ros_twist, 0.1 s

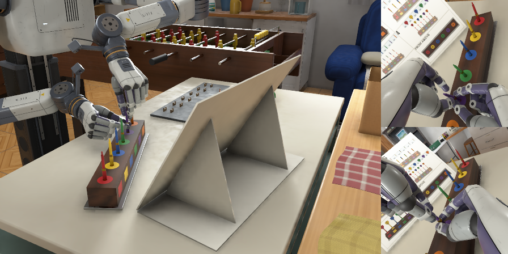R 452 -54 73, 77 58 -28, 60 -80 0, 0, tips 15 37 125, 16 55 125, 6 45 64, -10 42 57, -22 41 53. L 458 -50 109, 0 -1 -100, -98 19 0, 4, tips 15 -33 125, 16 -60 126, 6 -44 74, -10 -40 66, -22 -39 60. Base. Camera 1149 -628 448, -58 71 -40, 77 63 0

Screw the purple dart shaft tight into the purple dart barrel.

right_twist: {linear: {x: 0.000, y: 0.000, z: 0.000}, angular: {x: 0.00, y: 0.00, z: 0.00}}
right_gripper: {position: 0.000}
right_thumb: {thumb_x: 0.000, thumb_y: 0.000, thumb_z: 0.000}
right_index: {index_x: 0.000, index_y: 0.000, index_z: 0.000}
right_middle: {middle_x: 0.000, middle_y: 0.000, middle_z: 0.000}
right_ring: {ring_x: 0.000, ring_y: 0.000, ring_z: 0.000}
right_little: {little_x: 0.000, little_y: 0.000, little_z: 0.000}
left_twist: {linear: {x: 0.000, y: 0.000, z: 0.000}, angular: {x: -0.01, y: 0.01, z: 1.88}}
left_gripper: {position: 0.003}
left_thumb: {thumb_x: 0.000, thumb_y: 0.000, thumb_z: 0.000}
left_index: {index_x: 0.000, index_y: 0.000, index_z: 0.000}
left_middle: {middle_x: 0.000, middle_y: 0.000, middle_z: 0.000}
left_ring: {ring_x: 0.000, ring_y: 0.000, ring_z: 0.000}
left_little: {little_x: 0.000, little_y: 0.000, little_z: 0.000}
cmd_vel: {linear: {x: 0.000, y: 0.000}, angular: {z: 0.00}}
